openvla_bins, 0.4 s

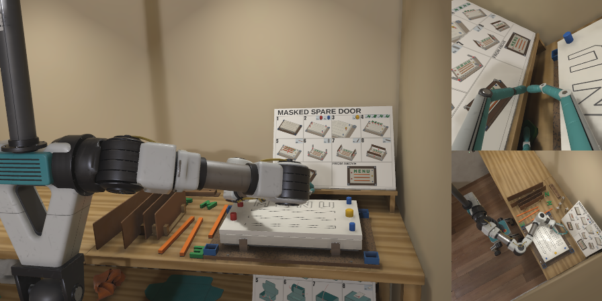R 293 133 1506, 88 24 41, -18 97 -17, 60, tips 0 -7 200, 6 3 200, -83 48 199. Base. Camera 609, -6 -97 -25

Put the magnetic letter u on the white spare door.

129 134 131 129 128 129 87 128 128 128 128 128 128 128 128 128 128 128 128
